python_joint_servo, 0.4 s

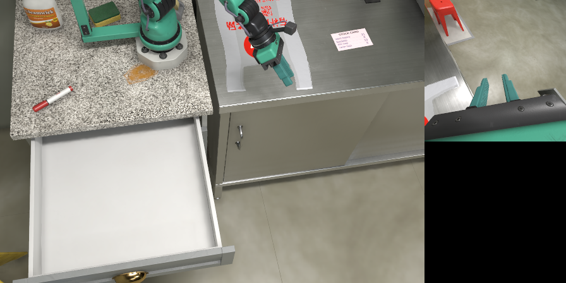R joints -46 -2 132 5 -29, 316 323 346, 49 50 -71, 87 -36 34, 30. Camera 1026 -29 1374, -47 10 -88, 16 99 2
arm.servo_j([-0.796, -0.028, 2.301, 0.093, -0.508])
arm.gripper.move(0.030)

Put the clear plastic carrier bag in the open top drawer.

arm.servo_j([-0.999, 0.169, 2.369, -0.177, -0.174])
